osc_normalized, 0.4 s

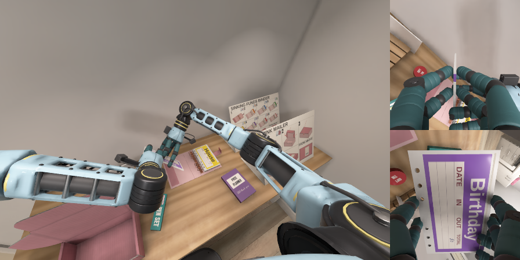R 479 -14 1031, -45 64 -62, -83 -4 56, 100, tips 19 -58 132, 19 58 133, -19 58 133, -19 -58 133. L 457 36 1090, 83 5 -55, 45 -64 62, 3, tips 18 10 131, 19 -10 132, -19 -10 130, -19 9 131. Base. Camera 133 -28 1485, 69 -24 -68, -33 -94 0

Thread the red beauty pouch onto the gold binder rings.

[0.070, -0.097, 0.089, 0.000, 0.000, 0.000, -0.53, 0.000, 0.000, 0.000, 0.000, 0.000, 0.000, 0.000, 0.000, 0.000, 0.000, 0.000, 0.000, -0.113, 0.087, 0.066, -0.072, 0.099, 0.098, 0.75, 0.000, 0.016, 0.001, 0.000, -0.025, -0.006, 0.000, -0.016, 0.008, 0.000, 0.018, 0.001, 0.000, 0.000, 0.000]
